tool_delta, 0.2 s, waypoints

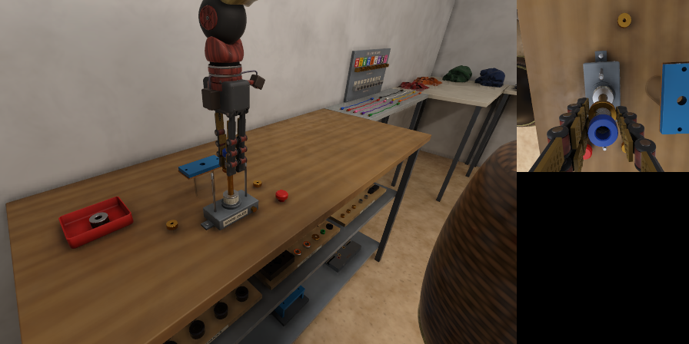R -62 260 516, 0 100 0, -68 0 74, 34. Camera 409, 1 49 87, 100 -1 0

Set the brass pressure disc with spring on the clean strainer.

R500500506500500500493
